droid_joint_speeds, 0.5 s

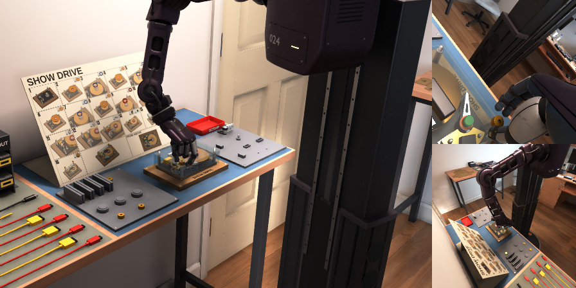R joints 34 79 -105 94 -56 39 39, 136 -344 75, 0 0 -100, -51 86 0, 21, tips 12 23 105, 20 56 106, 5 56 106, -9 34 55, -18 33 50. Torso joints 915. Base. Camera 859 833 754, -52 -74 -41, -83 55 6

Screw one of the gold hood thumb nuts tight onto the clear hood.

[0.35, -0.32, -0.31, 0.39, -1.60, 0.81, -0.17, 0.74, 0.000, 0.000, 0.000, 0.000, 0.000, 0.000, 0.000, 0.000, 0.000, 0.000, 0.000, 0.000, 0.000, 0.000, 0.000, 0.000, 0.000, 0.000, 0.000]
